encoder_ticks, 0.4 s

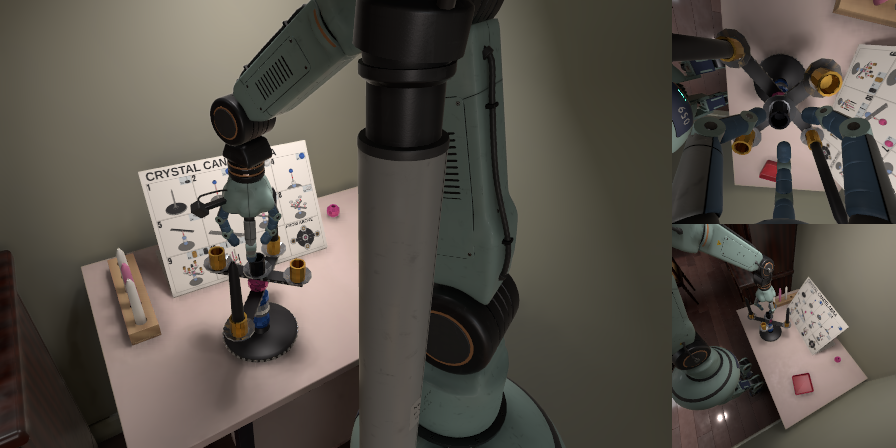R joints -9 4 121 -2 46 43, 366 55 255, 2 0 -100, 84 -54 1, 46, tips 0 -31 147, 27 15 147, -27 15 147. Torso joints 273. Base. Camera -165 403 769, 54 -59 -59, -70 -71 7
1950,2095,3430,2028,2566,2534,46,0,-31,147,27,15,147,-27,15,147,273,0,0,2048

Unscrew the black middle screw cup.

1960,2102,3450,2028,2547,2534,46,0,-31,147,27,15,147,-27,15,147,273,0,0,2048
